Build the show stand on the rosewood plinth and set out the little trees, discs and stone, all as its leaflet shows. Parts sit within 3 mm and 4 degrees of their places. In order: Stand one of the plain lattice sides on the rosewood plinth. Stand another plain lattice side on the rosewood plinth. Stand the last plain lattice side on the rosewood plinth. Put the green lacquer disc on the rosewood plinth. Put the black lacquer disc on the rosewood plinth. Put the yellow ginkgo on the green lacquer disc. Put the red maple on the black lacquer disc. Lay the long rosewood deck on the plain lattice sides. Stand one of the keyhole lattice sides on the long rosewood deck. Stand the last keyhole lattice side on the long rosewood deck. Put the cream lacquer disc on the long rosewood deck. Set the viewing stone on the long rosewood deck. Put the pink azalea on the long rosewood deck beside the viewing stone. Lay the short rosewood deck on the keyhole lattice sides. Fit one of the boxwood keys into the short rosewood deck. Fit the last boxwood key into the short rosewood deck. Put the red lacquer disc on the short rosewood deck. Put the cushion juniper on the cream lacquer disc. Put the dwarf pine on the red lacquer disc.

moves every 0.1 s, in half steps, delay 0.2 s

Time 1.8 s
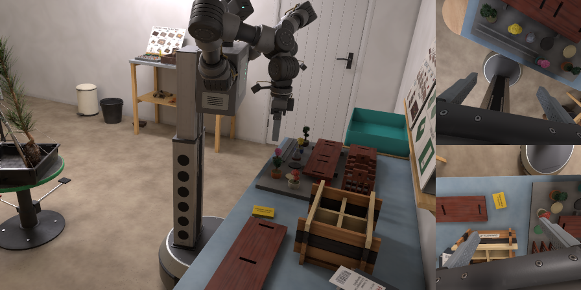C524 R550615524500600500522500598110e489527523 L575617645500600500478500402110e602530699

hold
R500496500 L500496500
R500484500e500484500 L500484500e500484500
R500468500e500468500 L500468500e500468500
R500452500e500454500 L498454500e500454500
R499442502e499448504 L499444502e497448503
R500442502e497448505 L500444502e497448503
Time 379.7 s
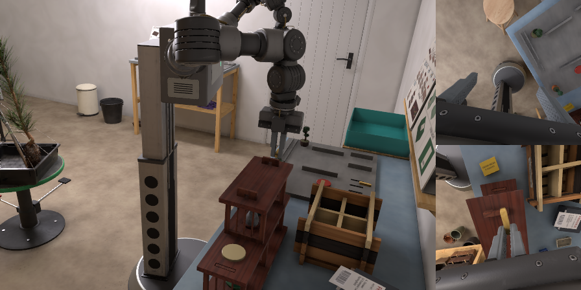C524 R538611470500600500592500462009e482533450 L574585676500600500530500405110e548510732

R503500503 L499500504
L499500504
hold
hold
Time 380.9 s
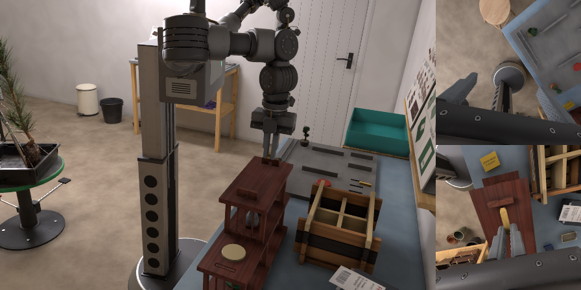C524 R535611469500600500592500460009e479533450 L576585674500600500528500404110e550510731

R491542496500502500500
R493538498498502499500
R496530499
R499516502
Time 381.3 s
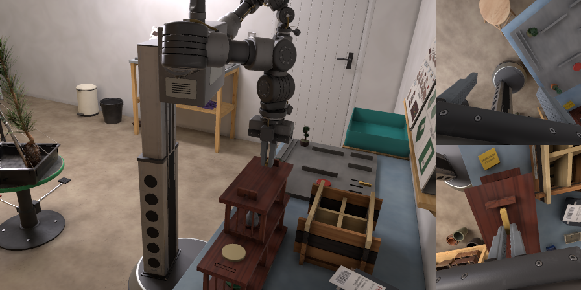C524 R534619468500600499591500458009e479537449 L576585674500600500528500404110e550510731

R501510506
R504504507
R504500507
hold
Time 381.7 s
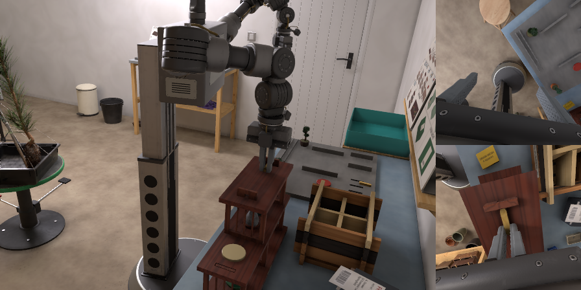C524 R534621469500600499591500458009e479538449 L575585674500600500528500404110e550510731

hold
R500502500
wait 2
R500502500500500500510
R500502500500500500508
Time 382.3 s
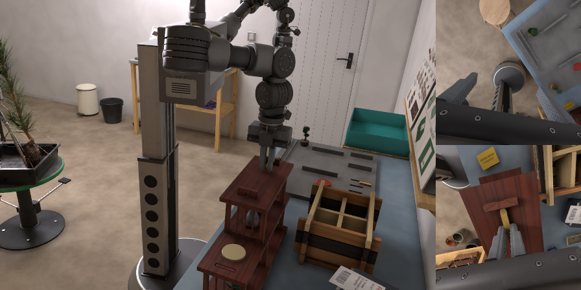C524 R534621469500600499591500458009e480537449 L575585674500600500528500404110e550510731

hold
hold
hold
hold
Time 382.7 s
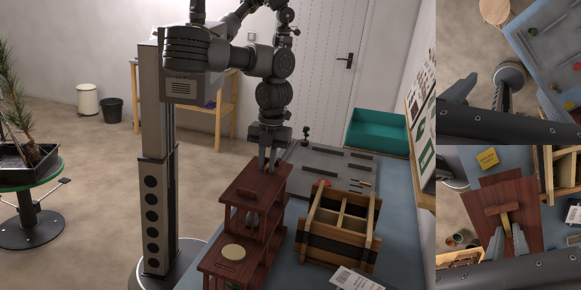C524 R534621469500600499591500458017e480538449 L576585674500600500528500404110e550510731

hold
hold
R498500499
hold
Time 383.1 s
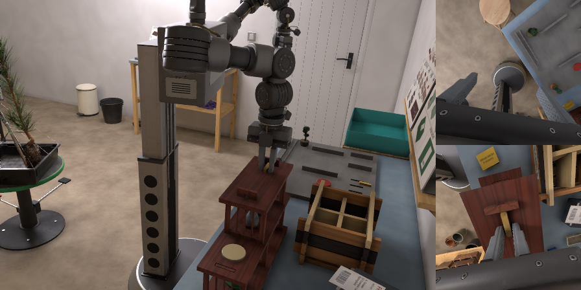C524 R534621469500600499591500458017e480537449 L576585674500600500528500404110e550510731

hold
hold
R497498495
R495498489
R491498480500502502500
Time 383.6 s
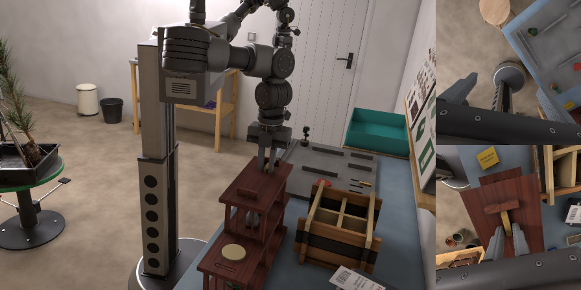C524 R534621469500600499591500458017e479538449 L576585674500600500528500404110e550510731

R489498474
R490498478
R492500485
R496500493
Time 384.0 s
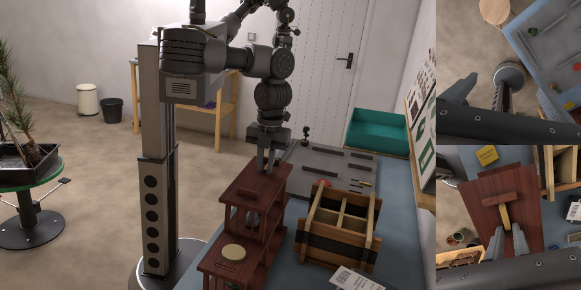C524 R532621465499600500591500458017e476539448 L576585674500600500528500404110e550510731

hold
hold
R500500500500500500483
R500500500
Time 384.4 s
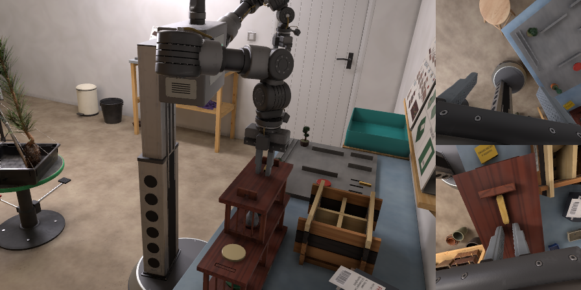C524 R531621464499600500591500458017e475540448 L576585674500600500528500404110e550510731

hold
hold
R500500502
R503500505
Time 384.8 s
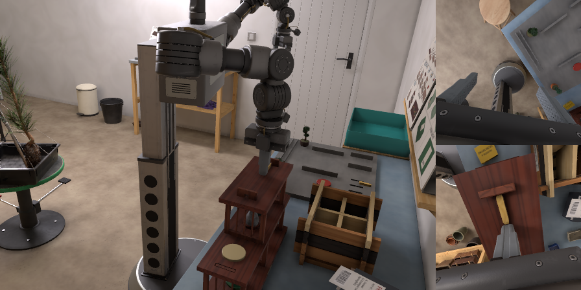C524 R531621464499600500591500458000e475540448 L576585674500600500528500404110e550510731

R505500511
R506500515
R507498519
R510498522e518484506
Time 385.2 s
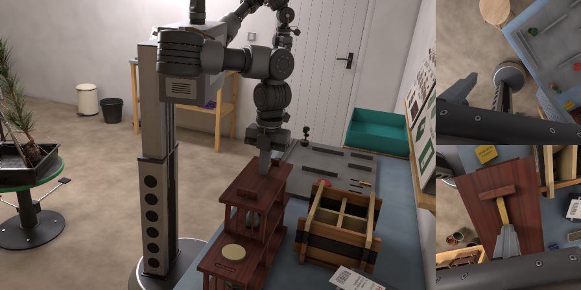C524 R532621466499600500591500458000e477539448 L576585674500600500528500404110e550510731

R511500526
R512500524
R509500518
R507500511
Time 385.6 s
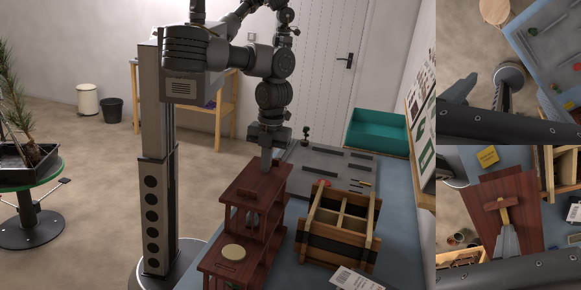C524 R534621470499600499591500458000e481536449 L576585674500600500528500404110e550510731

R504500507
R501500504
hold
hold
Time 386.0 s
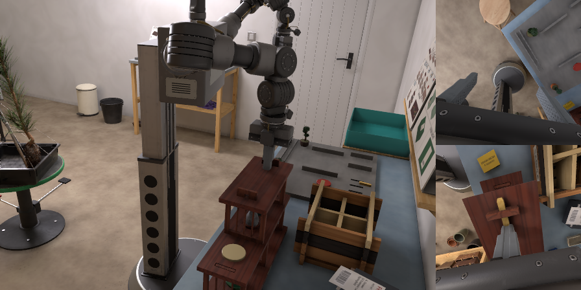C524 R535621472499600499591500458000e482536450 L576585674500600500528500404110e550510731

hold
R499490496
R498478492
R503460495500506500500
R510450499500514500522
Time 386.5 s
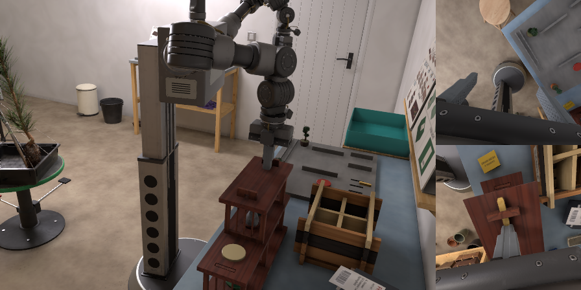C524 R535619471499600499591500458000e481535450 L576585674500600500528500404110e550510731

R523454502500526500500
R532470504500536500500
R536480505500540500500e530474513
R538482503500540500500
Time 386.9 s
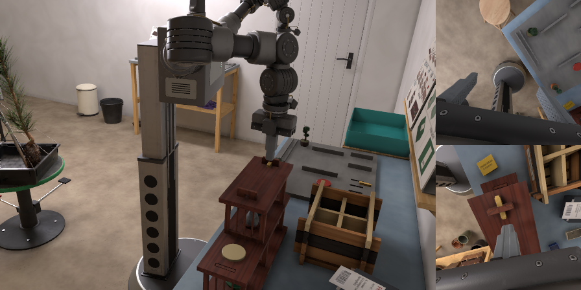C524 R539611471499600500583500444014e483531451 L575585674500600500528500404110e550510731

R536486503500540500500
R536494503500542500500
R534506504500542498500
R536514503500540498500
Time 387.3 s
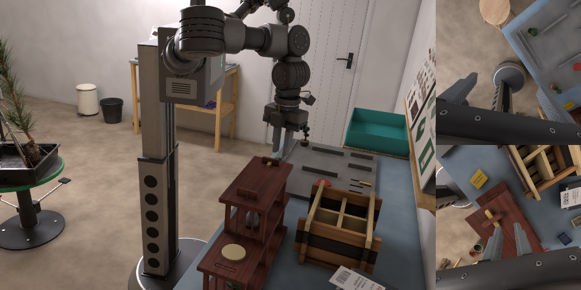C524 R546608472499600500564501423022e490528454 L576585674500600500528500404110e550510731

R534520504500538500500
R533520502500538500500
R530524503500532500500
R523526502500524498500
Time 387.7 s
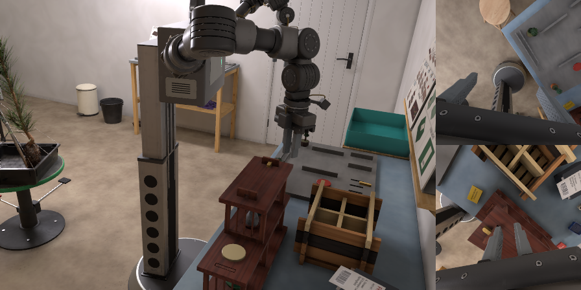C524 R553611473499600500541500409022e497528456 L576585674500600500528500404110e550510731

R513526501500514498500
R504524499e506504500
R500514498500502500500e502498501
Re502498501
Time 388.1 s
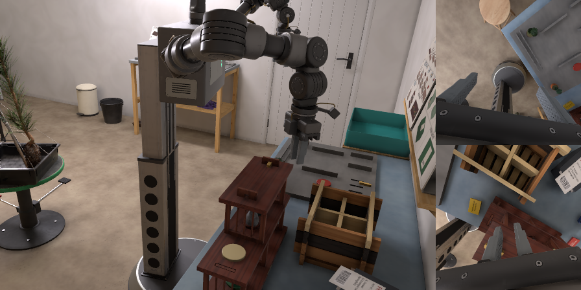C524 R556616473500600500530500405022e500530456 L576585674500600500528500404110e550510731

hold
hold
hold
B500500503
B500500513
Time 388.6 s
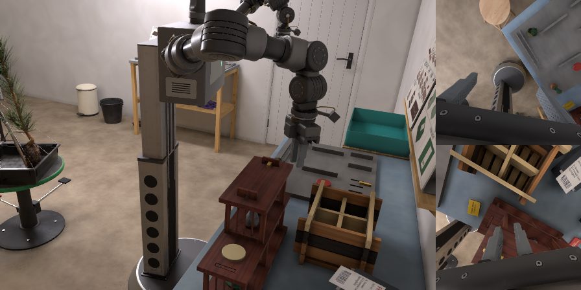C524 R556617473500600500530500405022e500530456 L576585674500600500528500404110e550510731

B500500527
R501500504 L499500504 B500500542
R502498508 B500500554
R502498508 B500500564
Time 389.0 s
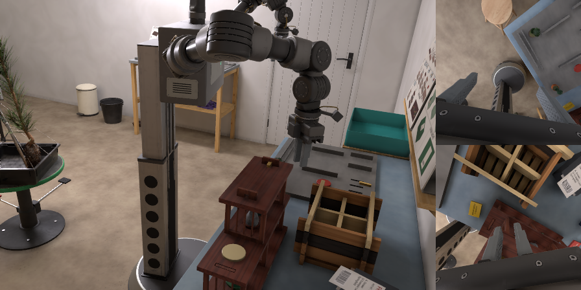C524 R565617478500600500536500407022e510530459 L571585681500600500534500406110e542510736

B500500572
R500500502 L499500502 B500500577
B500500579
R500500500 B500500578
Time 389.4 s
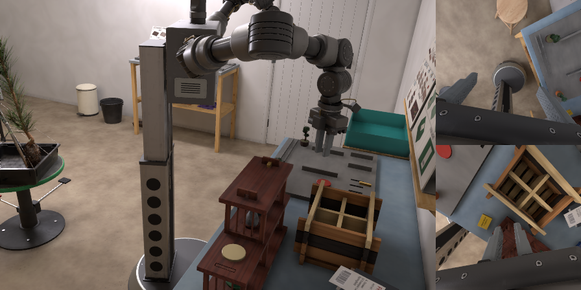C524 R589617501500600500554500416022e539530470 L554585701500600500552500415110e515510749

B500500574
B500500569
B500500559
R499500496 B500500547
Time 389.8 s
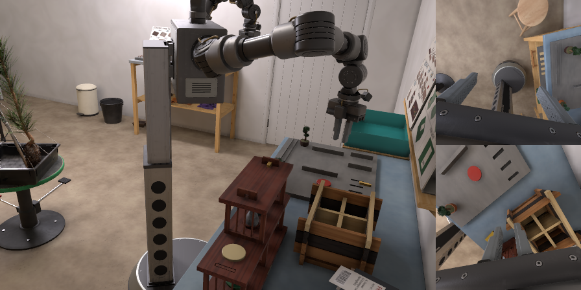C524 R607617527500600500569500428022e567530489 L535585716500600500568500426110e484510756

L501498496 B500500534
B500500519
R499500496
R499500494 L503500497
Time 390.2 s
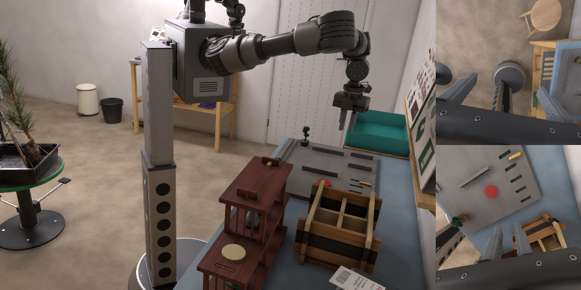C524 R616617545500600500578500437022e579530500 L521585724500600500576499435110e468510757

hold
hold
hold
hold
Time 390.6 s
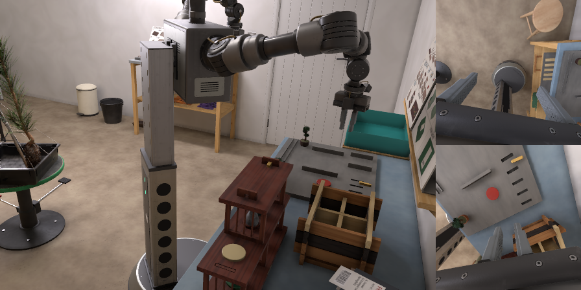C524 R616617544500600500578500437022e579530500 L521585723500600500577500436110e469510756

R503504503500504500500
R507512504500510500500
R513524511500518500500
R519536516500526500500
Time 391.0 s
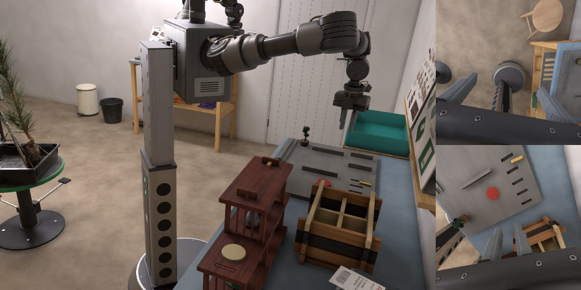C524 R616618545500600500576500435022e579531500 L521585724500600500577500436110e469510756

R524544521500532500500
R526548522500538500500
R529550526500540498500
R529550524500538498500
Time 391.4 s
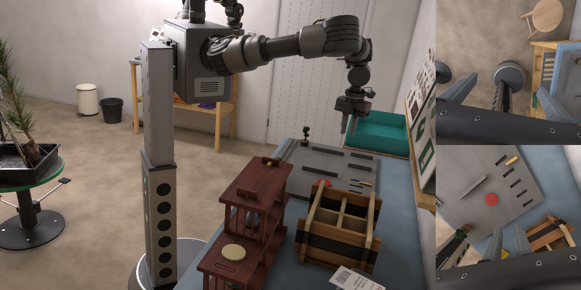C524 R621626549499600500561500421022e584535505 L521585723500600500576500436110e469510756

R529550524500538498500
R528550522500538500500
R529552524502540500500
R529552524502538500500
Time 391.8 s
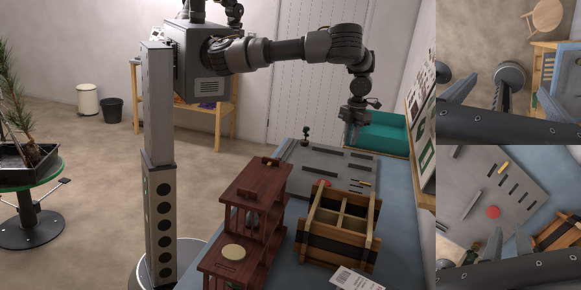C524 R626635553500600499541499409022e589541512 L521585723500600500576500436110e469510756

R527552524500538498500
R527554524500538498500
R527554524500538498500e519536541
R529558524500540500500e519538541
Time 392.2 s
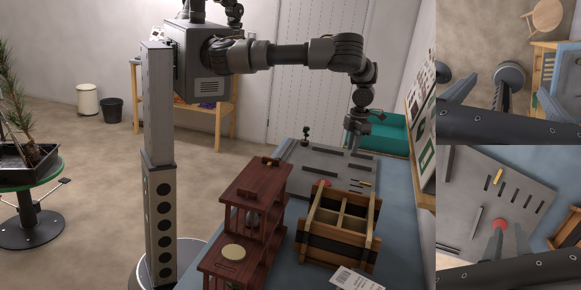C524 R632646558500600500512500401022e594549520 L521585723500600500577500436110e469510756

R529558524500538500500
R529558524500540500500
R528558522500538498500
R528558522500538498500
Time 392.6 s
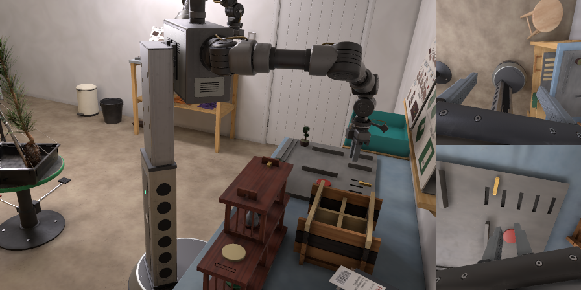C524 R637656562499600500489500401022e597557529 L521585723500600500576500436110e469510756

R526558522500538498500
R526554522500536498500
R521546519501530498500
R519536516502524500500
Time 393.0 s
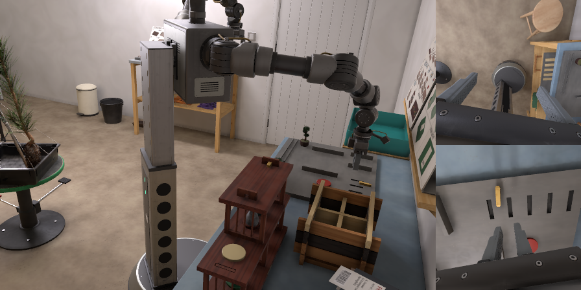C524 R642668566499600499463499407022e599567538 L521585723500600500577500436110e469510756

R513524509500518500500
R508516506500512500500
hold
hold
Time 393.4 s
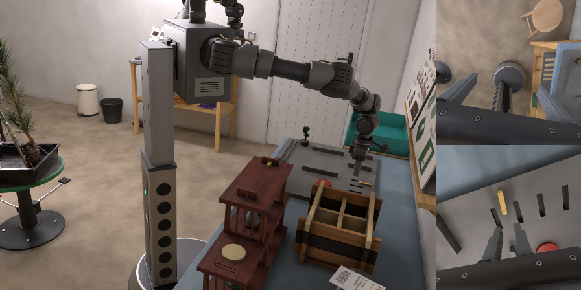C524 R646675569499600500449500414022e599573544 L521585723500600500577500436110e469510756

hold
hold
R509506494
R518516489
R525528485
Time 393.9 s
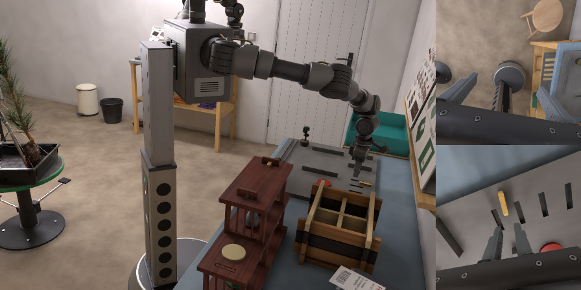C524 R646675569500600500448500414022e599574545 L521585723500600500577500436110e469510756

R529534484500500498500
R520532489
R509526494
hold
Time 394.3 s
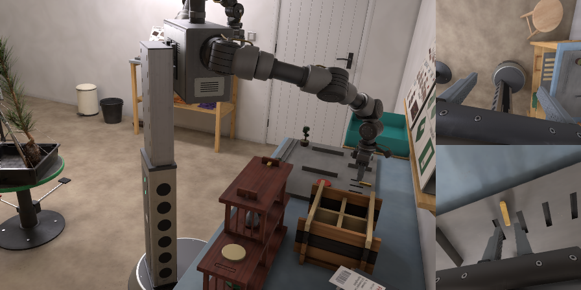C524 R651681566500600500448500414022e598581552 L521585724500600500577500436110e469510756

hold
R500500500
R500500500500500500478
hold
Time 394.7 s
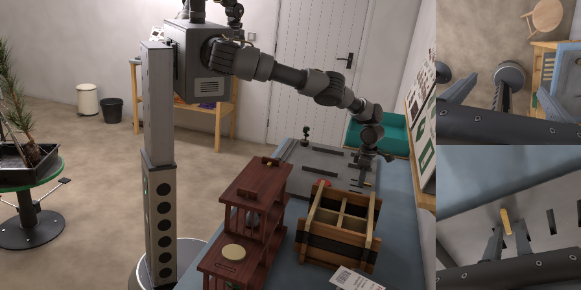C524 R651683566500600500448500414022e598582553 L521585723500600500577500436110e469510756

R500500500
hold
hold
hold
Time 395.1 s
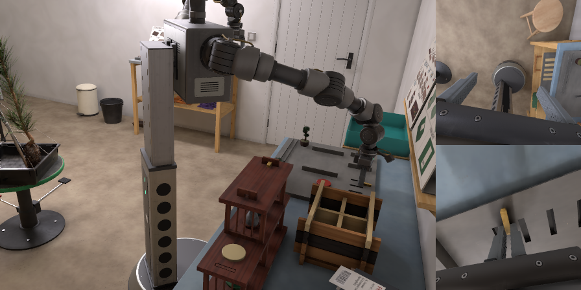C524 R651683566500600500448500414009e598582553 L521585723500600500577500436110e469510756

R500488500
R496476501
R478462510
R455452518
R434442523
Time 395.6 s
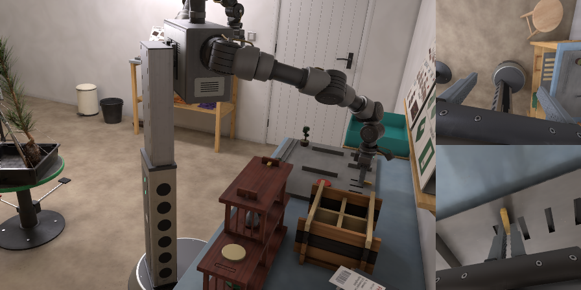C524 R650679567500600500448500414009e598578549 L521585724500600500577500436110e469510756

R424434519500504500500e500436426
R437424497500512500500e494436427
R455412470500518502500e489438424
R471406450500522502500
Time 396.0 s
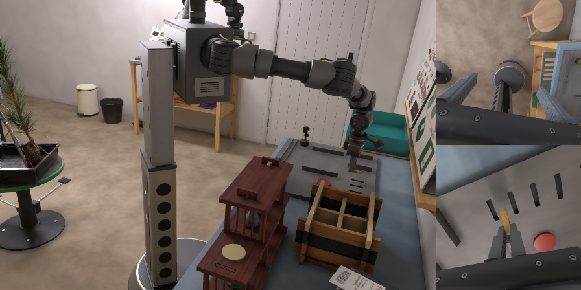C524 R637667570502600500446501416009e598566533 L521585723500600500577500436110e469510756

R473404445500522502500
R473404443500524502500
R473404445499524502500e472438439
R473404443499524502500e470432446
